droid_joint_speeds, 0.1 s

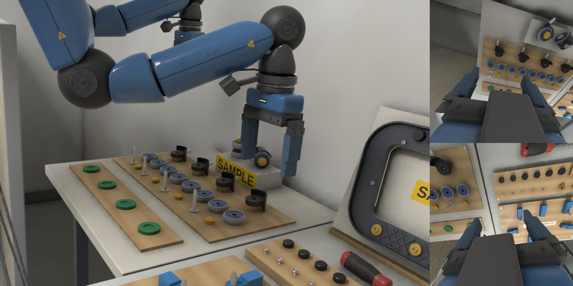R joints 30 17 98 0 -115 -30, 463 -443 192, 0 0 -100, 0 -100 0, 94. L joints -11 40 74 0 -113 11, 637 108 268, 0 0 -100, 0 -100 0, 94. Torso joints 817. Base. Camera -47 -971 417, 58 77 -27, 81 -58 7

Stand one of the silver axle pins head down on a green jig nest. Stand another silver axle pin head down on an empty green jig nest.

[-0.03, -0.01, 0.04, -0.01, -0.02, 0.03, 0.00, 0.03, -0.01, 0.01, 0.02, 0.00, -0.02, 0.00, 0.000, -0.019, -0.136, -0.21]
